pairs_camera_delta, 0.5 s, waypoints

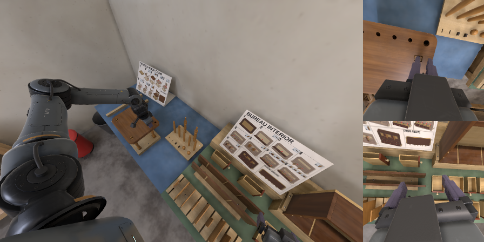R 352 397 472, 45 11 89, 81 38 -45, 94. L -223 25 880, 6 48 88, 69 61 -38, 19. Base. Head 46 57. Camera 997, 0 -55 -84

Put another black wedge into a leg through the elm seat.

R: position x=+0 y=+0 z=-1 | L: position x=+1 y=-3 z=-3 rotation rx=-0.5 ry=+0.4 rz=-0.1 | base forward=+0 left=+0 turn_left=+0.0 | head pan=+0.1 tilt=+0.0
